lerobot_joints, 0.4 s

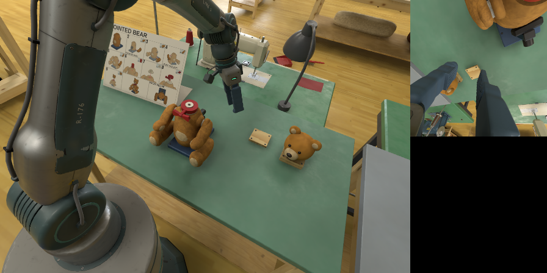R joints 26 24 101 -21 49 51, 507 -309 1072, -1 -30 -95, 90 41 -14, 43. Torso joints 214. Base. Camera -94 -281 1551, 65 6 -75, 17 -98 6
{"j1.pos": 26.2, "j2.pos": 24.0, "j3.pos": 101.4, "j4.pos": -21.1, "j5.pos": 48.9, "j6.pos": 51.2, "grip.pos": 48, "t1.pos": 214.4, "forward.pos": 0.0, "left.pos": 0.0, "turn_left.pos": 0.0}

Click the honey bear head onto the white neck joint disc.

{"j1.pos": 28.9, "j2.pos": 38.8, "j3.pos": 84.6, "j4.pos": -38.8, "j5.pos": 58.1, "j6.pos": 88.8, "grip.pos": 48, "t1.pos": 214.4, "forward.pos": 0.0, "left.pos": -0.1, "turn_left.pos": 0.0}
